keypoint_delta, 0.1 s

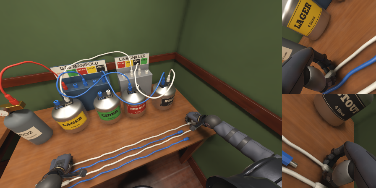R 348 667 418, 13 99 10, -34 -5 94, 12, tips 15 32 124, 24 60 125, 7 60 125, -10 40 58, -21 40 53. L -385 666 153, -25 97 -1, 31 7 -95, 12, tips 15 -34 124, 24 -61 125, 6 -60 125, -9 -40 60, -21 -40 54. Base. Camera 682, 0 68 74, 100 0 0

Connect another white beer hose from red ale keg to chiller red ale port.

R499497499496500511504501489t502522492i498488496m499490496r500501498l500501499 L499498500499499511506501489t501482494i498509497m500509496r500500498l500499499 B500500500
